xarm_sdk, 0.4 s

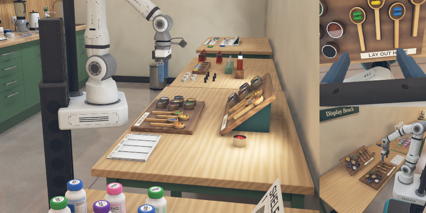R 320 -140 194, 1 0 -100, -36 -93 0, 80. Base. Camera 58 -1883 541, 13 96 -26, 99 -14 -1
arm.set_servo_cartesian([319.9, -140.4, 194.1, -179.8, -0.2, -21.3])
arm.set_gripper_position(614)
base.move(0.0, 0.0, 0.0)

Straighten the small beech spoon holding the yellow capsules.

finish()
